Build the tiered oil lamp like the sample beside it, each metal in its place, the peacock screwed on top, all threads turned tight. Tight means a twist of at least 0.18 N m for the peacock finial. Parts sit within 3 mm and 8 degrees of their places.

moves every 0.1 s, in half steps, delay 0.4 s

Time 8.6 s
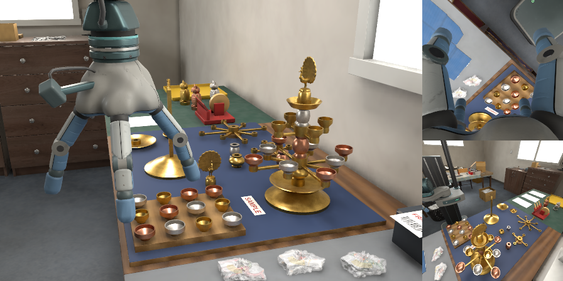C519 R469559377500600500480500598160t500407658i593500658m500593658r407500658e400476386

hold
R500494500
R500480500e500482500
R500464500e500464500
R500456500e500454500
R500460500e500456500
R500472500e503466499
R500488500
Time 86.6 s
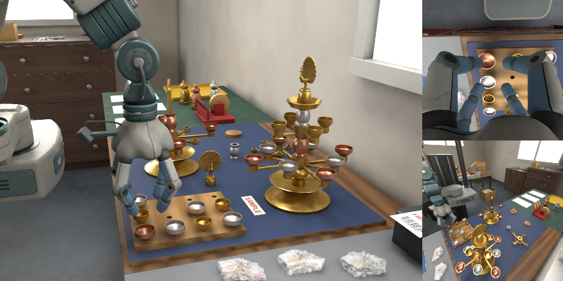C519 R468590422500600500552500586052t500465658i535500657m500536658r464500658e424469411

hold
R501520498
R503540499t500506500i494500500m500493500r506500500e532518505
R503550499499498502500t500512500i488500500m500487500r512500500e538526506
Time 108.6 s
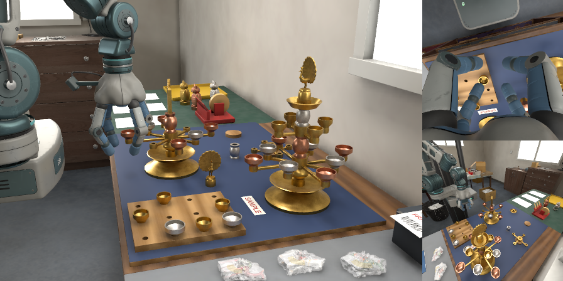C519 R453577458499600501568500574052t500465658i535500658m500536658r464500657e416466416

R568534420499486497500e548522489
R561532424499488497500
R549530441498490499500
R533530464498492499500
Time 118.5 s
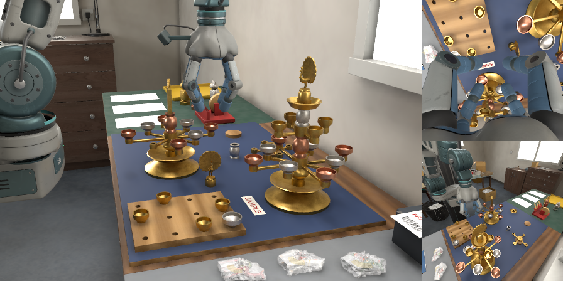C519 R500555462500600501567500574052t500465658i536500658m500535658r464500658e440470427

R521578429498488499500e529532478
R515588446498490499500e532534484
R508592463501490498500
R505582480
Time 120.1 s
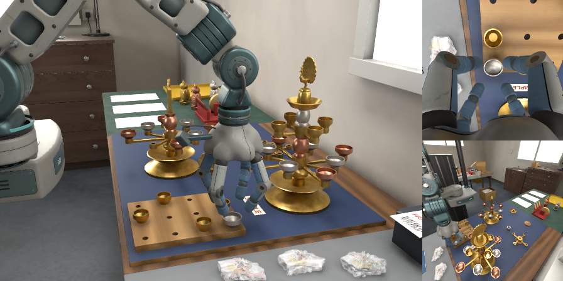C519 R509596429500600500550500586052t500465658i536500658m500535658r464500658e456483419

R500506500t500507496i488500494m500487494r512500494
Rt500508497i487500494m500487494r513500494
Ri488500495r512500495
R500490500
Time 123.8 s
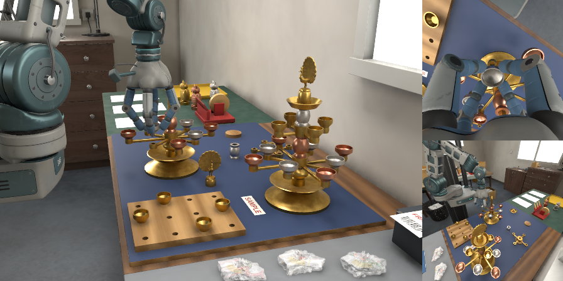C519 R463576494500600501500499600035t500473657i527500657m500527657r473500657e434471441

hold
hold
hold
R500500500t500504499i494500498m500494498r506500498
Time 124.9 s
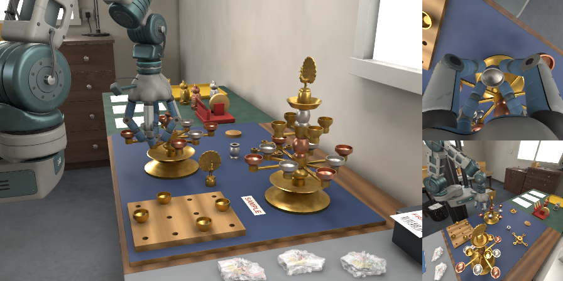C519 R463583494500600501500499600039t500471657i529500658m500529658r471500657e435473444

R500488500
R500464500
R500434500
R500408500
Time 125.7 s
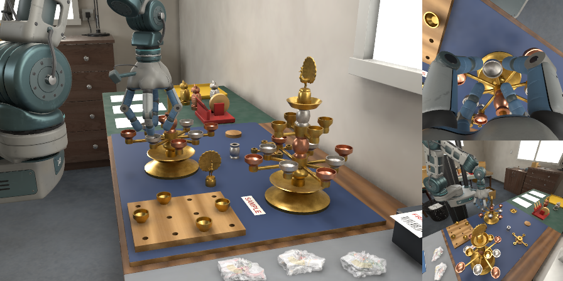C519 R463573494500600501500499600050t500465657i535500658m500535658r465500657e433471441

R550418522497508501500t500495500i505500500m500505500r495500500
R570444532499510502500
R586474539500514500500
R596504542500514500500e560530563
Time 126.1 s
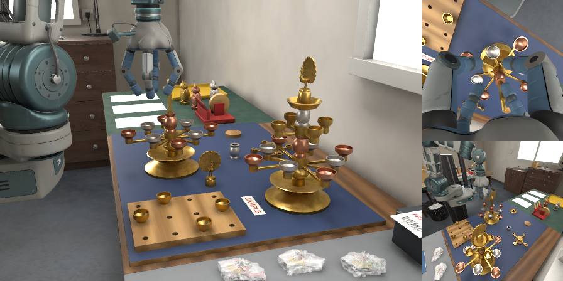C519 R465550495500600501502499600050t500465657i535500658m500535658r465500657e430467433

R597524543498516499500
R598538542498516499500
R596546545501516498500
R595550544501516498500
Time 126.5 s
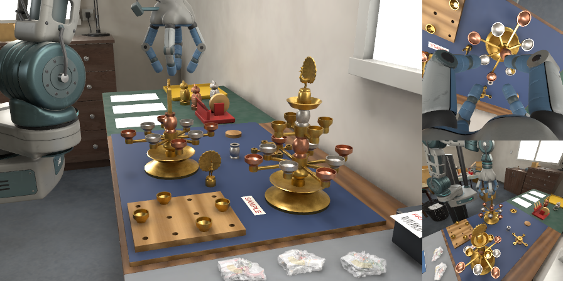C519 R480540501500600500510500600060t500461657i539500658m500539658r461500657e437469441

R593550543501514498500
R590556544501514498500
R586562546501516498500
R583564544501516498500
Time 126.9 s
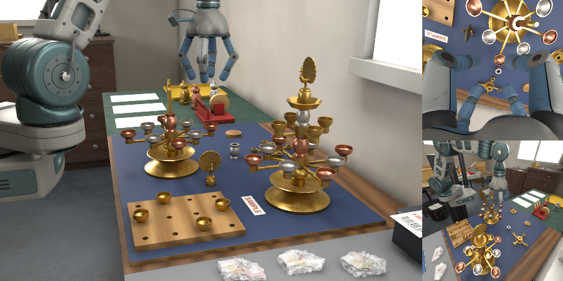C519 R500548510499600500521501598060t500460657i540500658m500540658r460500657e451476455

R580568545501516498500
R578572546499516497500
R575576546499516497500
R574578548501516498500
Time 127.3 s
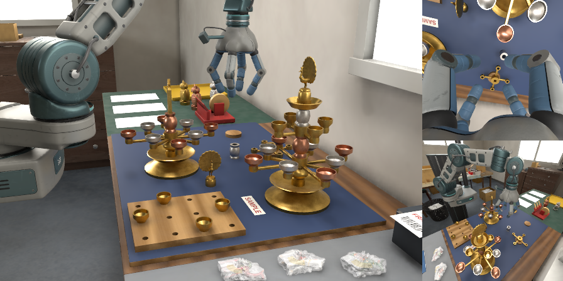C519 R518559519499600500532501595060t500460657i540500658m500540658r460500657e465487468

R565576543502514497500
R554572534502512497500
R540566526499510497500e513600556
R525560517e502584543
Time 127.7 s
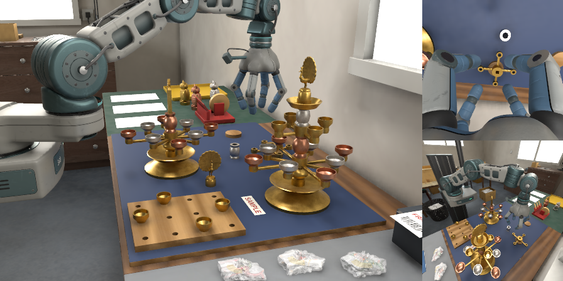C519 R534574529499600499542501591060t500460657i540500658m500540658r460500657e477502482

R512550512501504498500
R506526501
hold
hold
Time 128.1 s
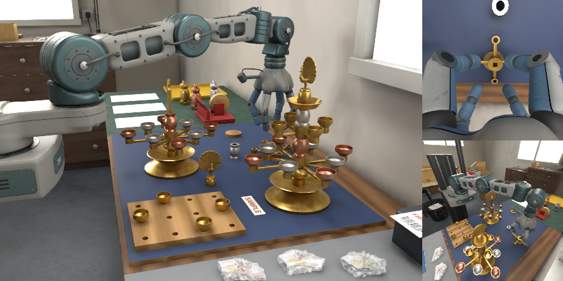C519 R544588535499600499549501587060t500460657i540500658m500540658r460500657e484522495

hold
R500504500
R500516500
R499530502
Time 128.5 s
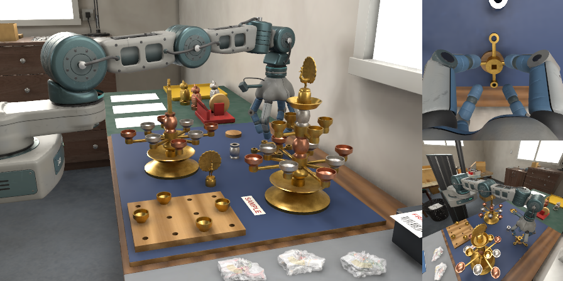C519 R545593536500600500551500586060t500460657i540500658m500540658r460500657e484528497

R501540503
R501544503t500505500i493500499m500493499r506500500
R501540503500498500500t500511500i487500499m500487499r512500500
R501532503t500511500i487500500m500487500r512500500
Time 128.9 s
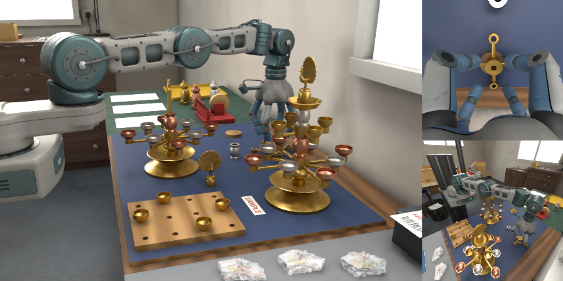C519 R545595536500600500551500586060t500460657i540500658m500540658r460500657e484529497

R499518502t500512500i488500500m500488500r512500500
Rt500512500i488500500m500488500r512500500
R501500498t500501499i498500499m500498499r502500499
Rt500502497i493500496m500492496r507500496
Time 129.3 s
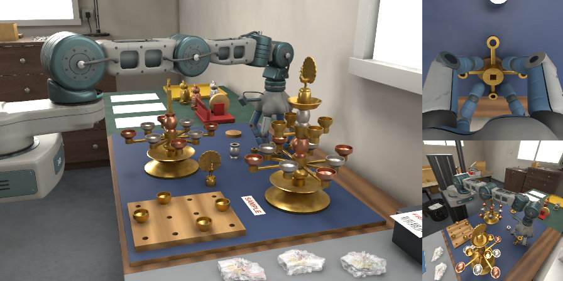C519 R545604536500600500550500587045t500468657i532500657m500532657r468500657e484534499

Rt500506496i488500493m500487493r513500493
R500488500t500505497i491500495m500490495r510500495e498484499
R500464500t500505498i492500496
R496432500i491500496e495420501
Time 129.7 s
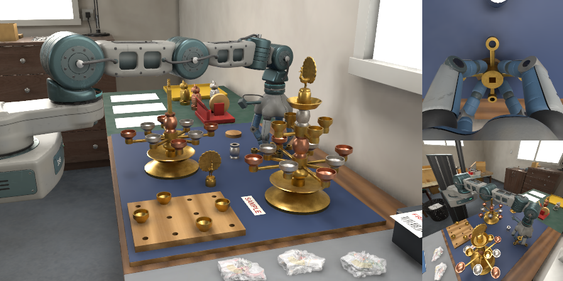C519 R545605537500600500550500587033t500474658i525500658m500526658r473500658e483535500

R487404495t500506498i490500496m500489495r512500495e488384497
R475390492t500507497i488500495m500487494r513500494e477374489
R462392485i487500494r514500494
R449400479
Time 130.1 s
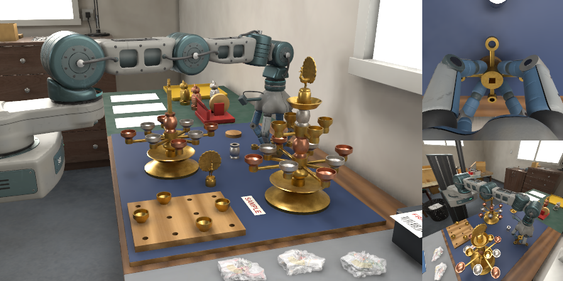C519 R545601537500600500550500587032t500474656i525500657m500525657r474500657e483533500

R437406477t500507497
R433410477
R434412475
R432412474
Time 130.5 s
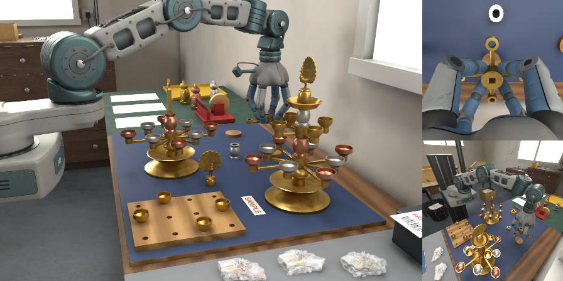C519 R539580534500600500550500587031t500475656i524500657m500525657r474500657e479508498

R429412474
R425418474499502502500
R420428471
R410442468
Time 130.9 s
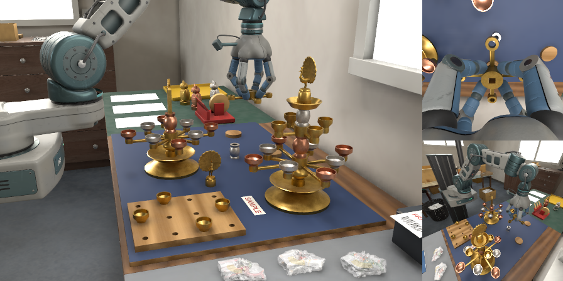C519 R525561529500600500550500587031t500475656i524500656m500525657r474500657e467486491

R403458464
R399474463
R396488464
R399496463
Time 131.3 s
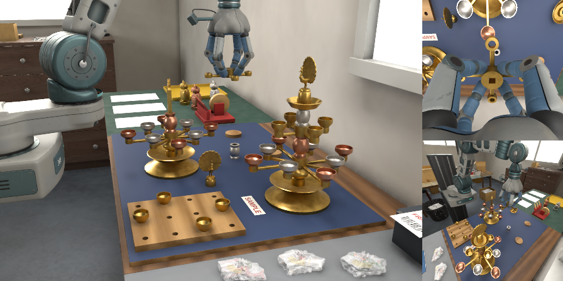C519 R509546524500600500550499586031t500475656i524500656m500525657r474500657e452473483

R405500467
R423504473
R447506480
R471506490
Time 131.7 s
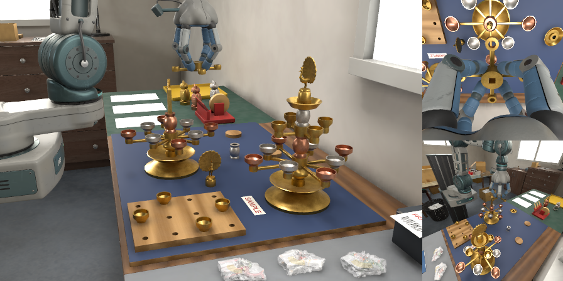C519 R490541517501600500551499586031t500475656i524500656m500525657r474500657e434466472

hold
R497498501
hold
hold
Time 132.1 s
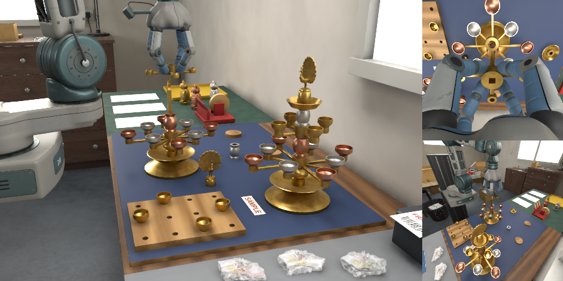C519 R473543511500600500551500586031t500475656i524500656m500525657r474500657e421466463

R500510500499500497500
R497520501
R497528501
R500532500
R500534500
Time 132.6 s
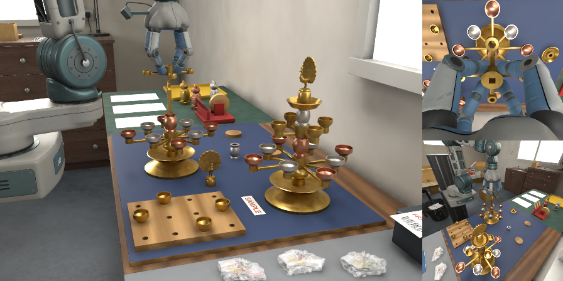C519 R472543510500600500550500586031t500475656i524500656m500525657r474500657e420466462

R500534500
R500540500
R500546500
R498552499i488500495m499486494
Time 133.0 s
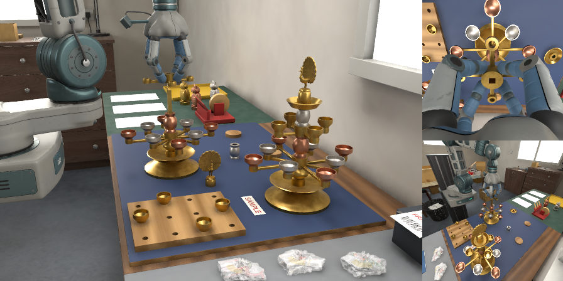C519 R472549511501600500550500586031t500475656i524500656m500525657r474500657e420466463

R498552499
R500544500
R501532498
R501516498
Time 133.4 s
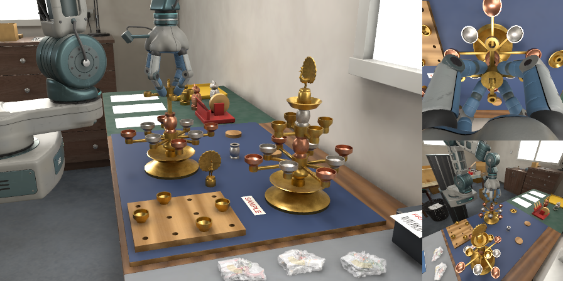C519 R472558511501600500550500586031t500475656i524500656m500525657r474500657e423466465

R498504499
hold
hold
hold
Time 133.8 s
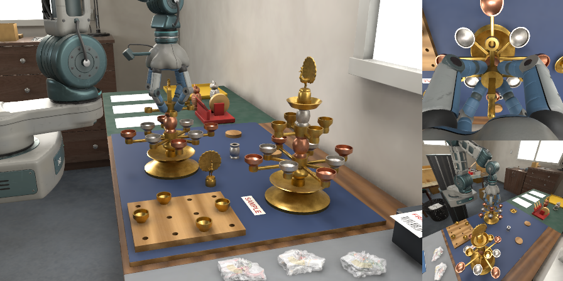C519 R472568511501600500550500586031t500475656i524500657m500524657r474500657e426466469

R500500500t500503499i494500498m500493497r507500497
Rt500501500i501500500m500501500r501500500
Rt500498500i502500500m500502500r498500500
Rt500496500i504500500m500504500r496500500
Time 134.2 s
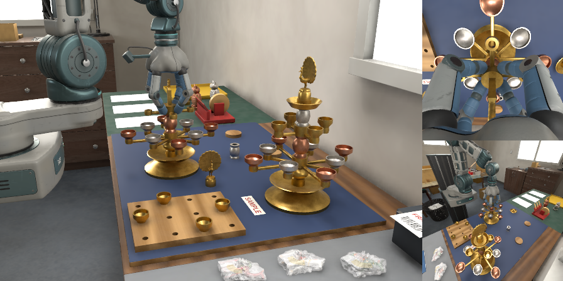C519 R472569511501600500550500586031t500475656i524500657m500524657r474500657e427466469

Rt500491500i510500500m500510500r491500500
Rt500491500r491500500
Rt500495500r494500500
Rt500498501
R500488500
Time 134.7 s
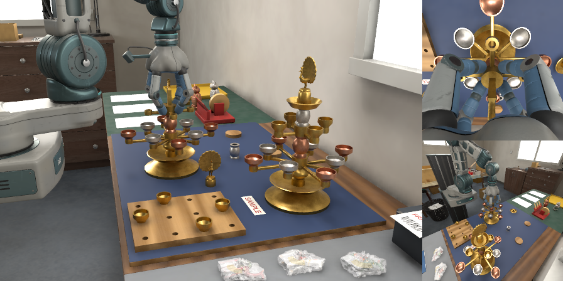C519 R472569511501600500550500586036t500472656i527500657m500527657r472500657e427466469

R500466500
R500440500
R500416500
R503406499
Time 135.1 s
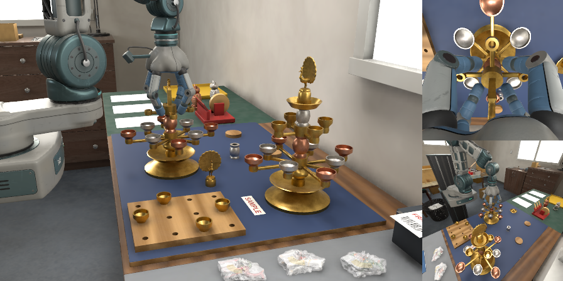C519 R472569511501600500550500586053t500464657i535500657m500536657r464500657e427466469

R508412502
R523432509500498500500t500502500i498500500m500498500r502500500
R544454519t500506498i493500498m500492498r508500498
R564482526499496502500t500502500i498500500m500497500r503500500
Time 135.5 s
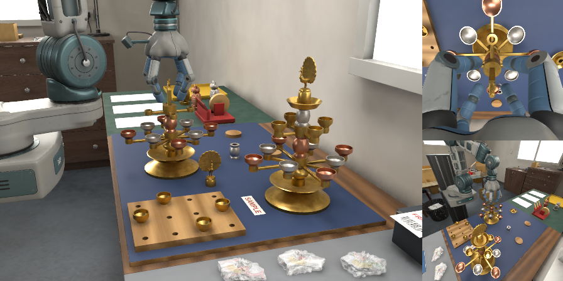C519 R472560511501600500550500586053t500464658i536500657m500536657r464500657e422466465

R574510532499494502500t500505498i493500498m500493498r507500498
R574540532500492500500t500498501i502500501m500502501r498500501
R571562530501492498500
R567576528501492498500
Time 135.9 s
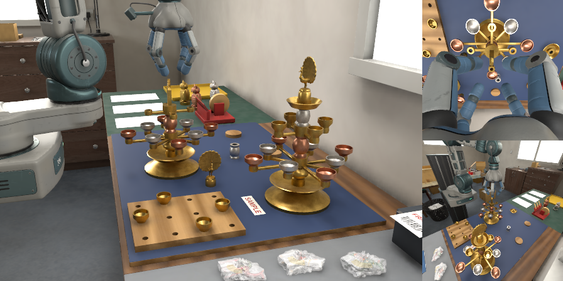C519 R477542513501600500550499587049t500466657i534500657m500534657r466500657e423466465

R564582529501492498500i502500501
R563582528501492498500
R563582528501492498500
R561582527501492498500
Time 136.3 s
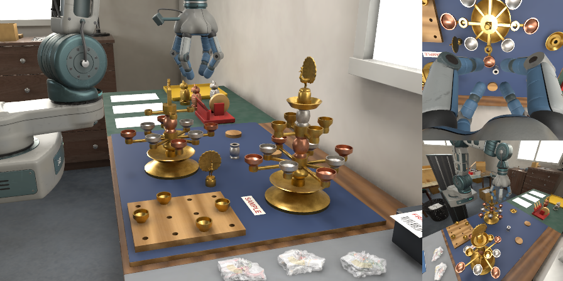C519 R490547518500600499546500589044t500468657i531500656m500531656r469500656e437467475

R559586526501494498500
R550586522501494498500
R536588517501494498500
R522578510
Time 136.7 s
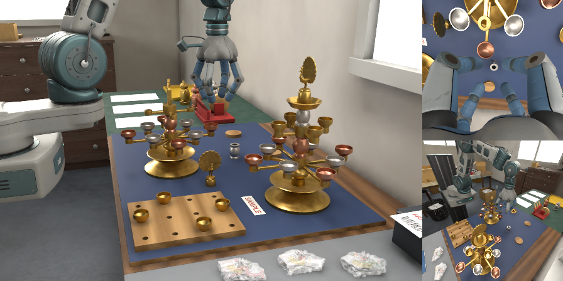C519 R505566525500600499540501592048t500466657i534500657m500533657r467500657e452474485

R509560505501498498500
R502536501
hold
hold
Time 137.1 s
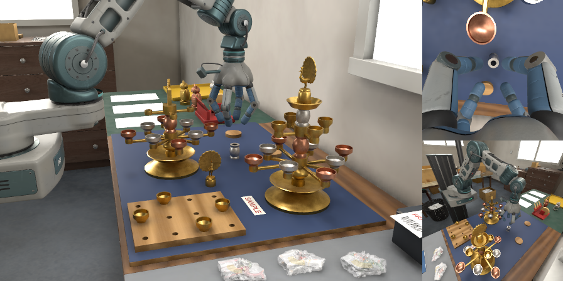C519 R516584529500600499536501593048t500466657i534500657m500533657r467500657e465485493

hold
hold
R500514500
R499526502502498501500
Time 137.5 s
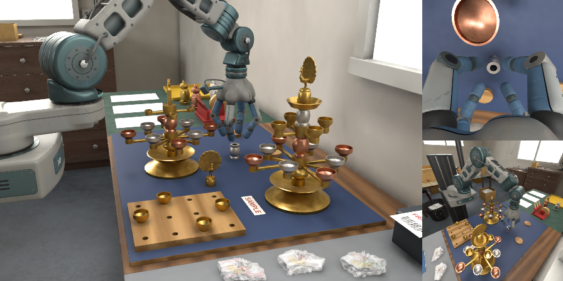C519 R517593530500600499535501594048t500466657i534500657m500533657r467500657e468489495

R499536502
R500538500t500506500i494500500m500494500r506500500
R500536500t500512500i488500500m500488500r512500500
R500528500t500512500i488500500m500488500r512500500
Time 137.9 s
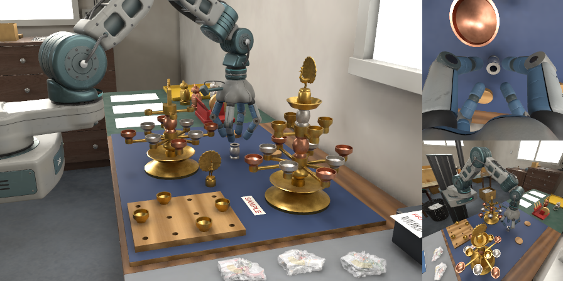C519 R517593530500600499535500594048t500466657i534500657m500533657r467500657e468489495

Rt500512500i488500500m500488500r512500500
R500504500t500511500i488500500m500489500r511500500
Rt500503498i496500498m500496498r504500498
Rt500505496i492500495m500491495r508500495
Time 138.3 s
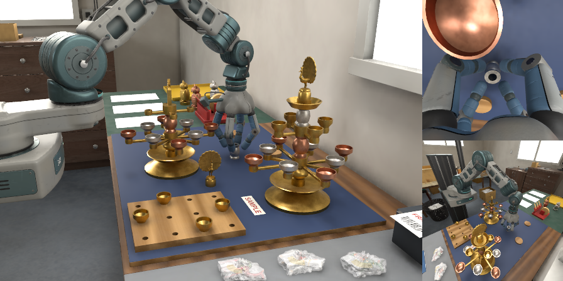C519 R517602530500600500534500594033t500474658i527500658m500526658r474500657e470493496

Rt500508494i487500491m500485491r514500491
R500488500t500509495
R500464500
R497432498
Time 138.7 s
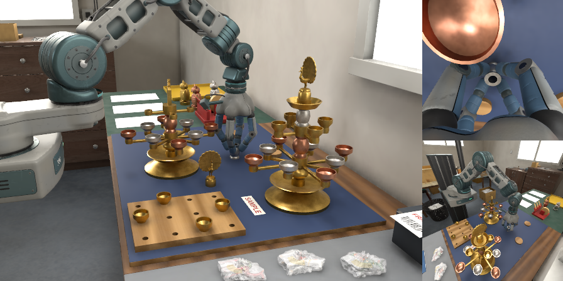C519 R517603530500600500534500594022t500480658i520500658m500521659r480500658e471494497

R490406494t500508496i488500494
R482392492
R472390488
R464394483
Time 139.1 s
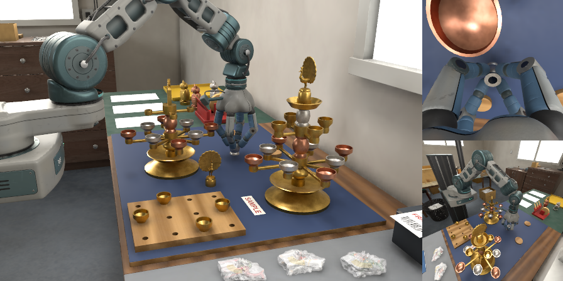C519 R517600530500600500534500594020t500481657i520500656m500520657r480500657e470492496

R456398481
R450400478
R449400477
R447402476
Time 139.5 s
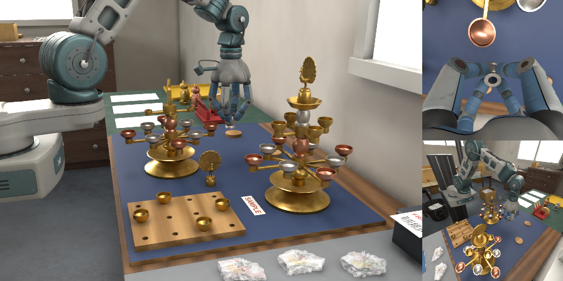C519 R512576528500600500534499594020t500481657i520500656m500520657r480500657e461481490

R443406475
R431416471
R417434463
R410456459
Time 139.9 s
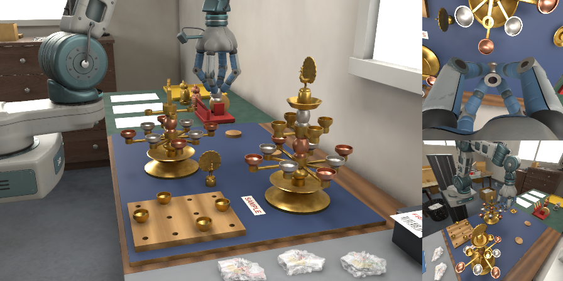C519 R503558524501600501534499594020t500481657i520500656m500520657r480500657e449472482

R409474461
R424486467
R447496476
R470502487
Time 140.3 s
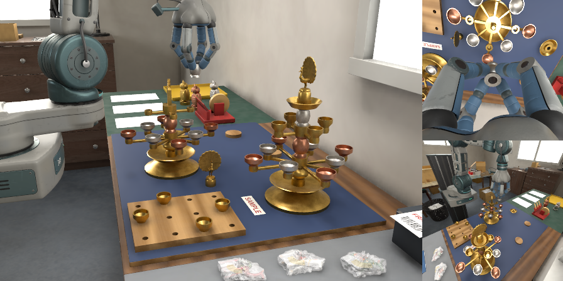C519 R487540517501600501534499594020t500481656i520500656m500520657r480500657e434466471

R487502495
hold
hold
hold
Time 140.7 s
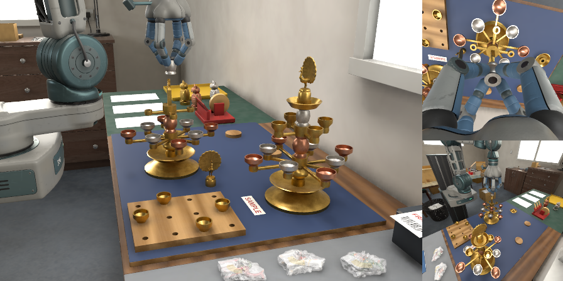C519 R474537511501600501534499594020t500481656i520500656m500520657r480500657e421466461

R502512501501500498500
R502526501502500497500
R500534500502500497500
R500536500
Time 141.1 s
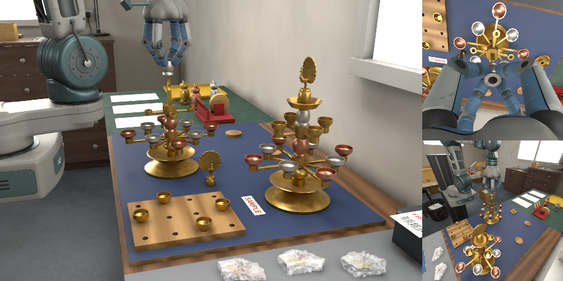C519 R472538510500600500534500594020t500481656i520500656m500520657r480500657e420466460

R500538500t500507497m500485492
R500540500
R500540500
R500540500
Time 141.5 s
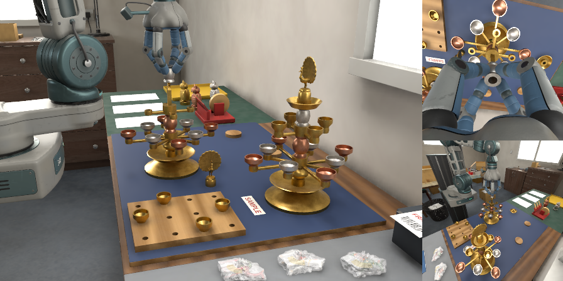C519 R472543511502600501534498594020t500481656i520500656m500520657r480500657e420466460

R500538500
R500532500
R500518500
hold
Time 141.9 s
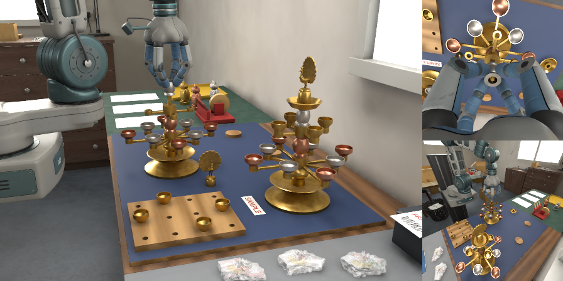C519 R472552511502600501534498594020t500480657i520500656m500519657r480500657e422466461

hold
hold
hold
R500500500t500504499i494500498m500493497r507500497
